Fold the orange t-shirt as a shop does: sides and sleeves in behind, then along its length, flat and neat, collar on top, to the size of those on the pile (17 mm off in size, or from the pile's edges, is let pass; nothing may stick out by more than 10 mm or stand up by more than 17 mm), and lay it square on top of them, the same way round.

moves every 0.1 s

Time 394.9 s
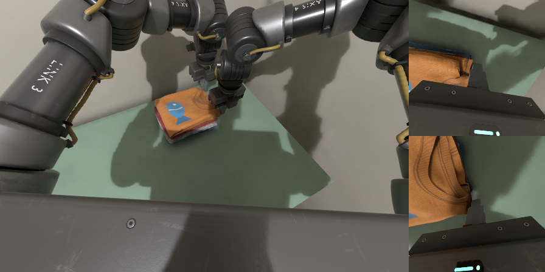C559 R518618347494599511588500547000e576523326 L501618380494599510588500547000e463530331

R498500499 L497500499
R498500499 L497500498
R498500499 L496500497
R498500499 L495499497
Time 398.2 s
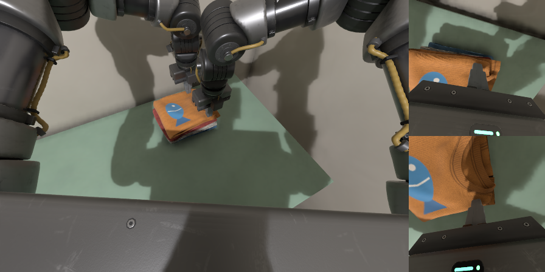C559 R506613340494599511588500547000e566518325 L485614370494599510588500547000e441521332

R500509500 L498509499
R500506500 L499506500
R500504500 L499504500
hold
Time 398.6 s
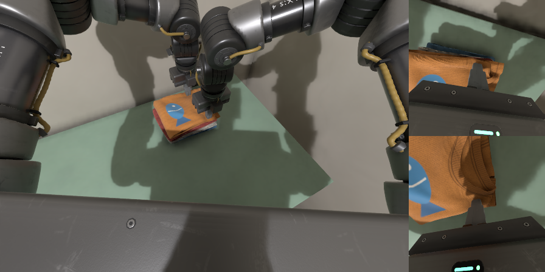C559 R506615340494599511588500547000e565520326 L485616370494599510588500547000e441523332

R500501500
L500501500
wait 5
L501501500
L502501501
R501501501 L503501502
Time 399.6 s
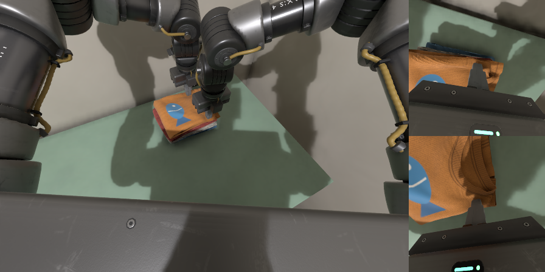C559 R506615340494599511588500547000e565521326 L485616370494599510588500547000e441523333

R502501501 L504501502
R502501501 L504501502
R502500501 L505501502
R502500501 L505501503
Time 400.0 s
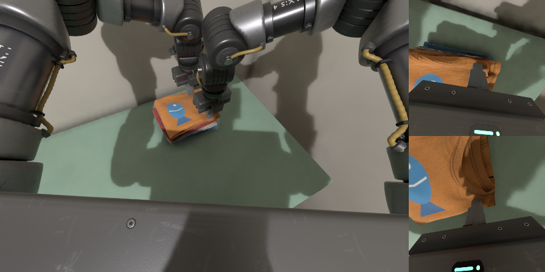C559 R507615340494599511588500547000e566521326 L487616371494599510588500547000e443524333

R503501501 L505501503
R503501502 L505500503
L504500502
R501500501 L503501502
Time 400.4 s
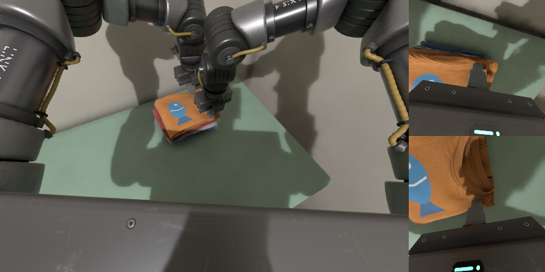C559 R507615341494599511588500547000e567521326 L488616372494599510588500547000e445524333

R501500501 L503501502
hold
hold
R501501500
hold
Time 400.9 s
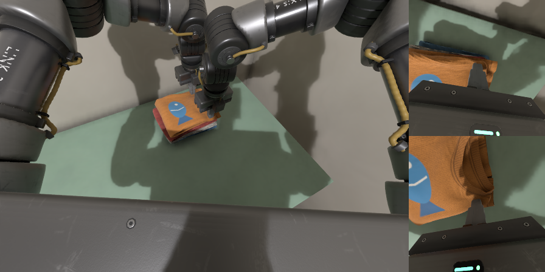C559 R508615341494599511588500547000e567521326 L489616372494599510588500547000e446524333

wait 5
R500499500 L500499500
R500498500 L501498500500500500510
R500496500 L501496500500500500506
R500494500 L501494500500500501508
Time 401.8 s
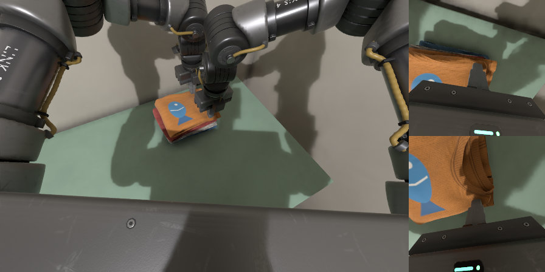C559 R508615341494599511588500547000e567520326 L489616372494599510588500547000e446524332

R500492500 L500492500
R501491500 L500492500500500501510
R501491500 L501492501
R501492501 L502493501499500501509
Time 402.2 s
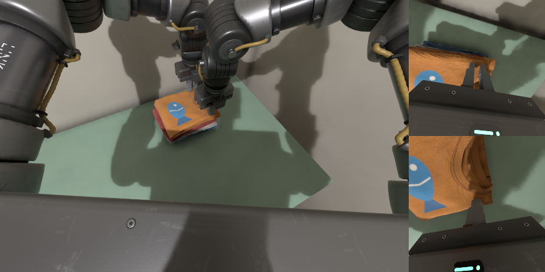C559 R508611341494599511588500547000e568518325 L490612372493599510588501547012e448522332

R502494501 L503493502499500502500
R503495502 L504494502499500502509
R504496502 L505496502
R504497502 L504498502499500501500
